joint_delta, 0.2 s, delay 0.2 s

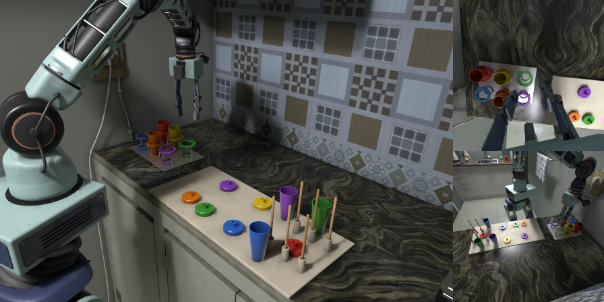R joints 31 42 47 85 -32 67 21, 582 -1 179, 1 0 -100, 1 -100 0, 56. Torso joints 390. Base. Camera -378 -642 560, 81 41 -42, 46 -89 2

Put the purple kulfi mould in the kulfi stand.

R632458516568518479404504 T501 B500500500
